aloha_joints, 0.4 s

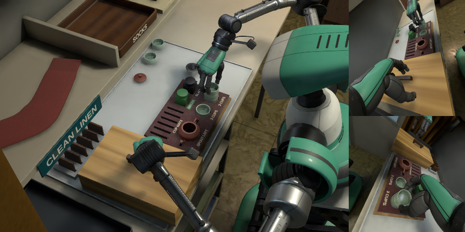R joints -25 112 57 127 124 -54 -20, 433 -122 895, -5 3 -100, 34 94 1, 44, tips 15 17 124, 24 75 126, 7 75 125, -10 43 56, -22 42 51. L joints 139 85 -96 110 123 -81 -34, 467 293 957, 0 0 -100, -43 90 0, 62, tips 15 -8 124, 24 -85 126, 6 -85 125, -10 -40 66, -21 -40 59. Torso joints 103. Base. Camera 202 840 1866, 24 -61 -76, -93 -36 0
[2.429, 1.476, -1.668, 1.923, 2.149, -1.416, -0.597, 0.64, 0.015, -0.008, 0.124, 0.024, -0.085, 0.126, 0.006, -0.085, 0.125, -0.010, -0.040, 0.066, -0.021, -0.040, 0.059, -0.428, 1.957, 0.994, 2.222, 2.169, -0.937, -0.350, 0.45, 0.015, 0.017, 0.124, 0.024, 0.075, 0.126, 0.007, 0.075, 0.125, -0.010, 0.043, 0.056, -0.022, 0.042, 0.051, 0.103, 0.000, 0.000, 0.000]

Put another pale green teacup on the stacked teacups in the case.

[2.429, 1.476, -1.668, 1.923, 2.149, -1.416, -0.597, 0.64, 0.015, -0.008, 0.124, 0.024, -0.085, 0.126, 0.006, -0.085, 0.125, -0.010, -0.040, 0.066, -0.021, -0.040, 0.059, -0.429, 1.954, 0.991, 2.225, 2.165, -0.935, -0.351, 0.44, 0.015, 0.016, 0.124, 0.024, 0.075, 0.126, 0.007, 0.075, 0.125, -0.010, 0.043, 0.056, -0.022, 0.042, 0.051, 0.103, 0.000, 0.000, 0.000]
